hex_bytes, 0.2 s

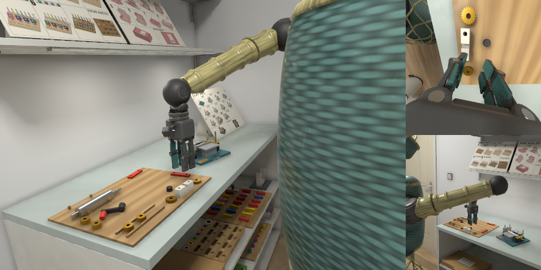R -86 301 846, 0 100 1, -71 0 71, 36. Base. Camera 395, -2 24 97, 100 7 0

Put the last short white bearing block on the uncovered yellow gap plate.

90271484D80A80360EAC8800800800
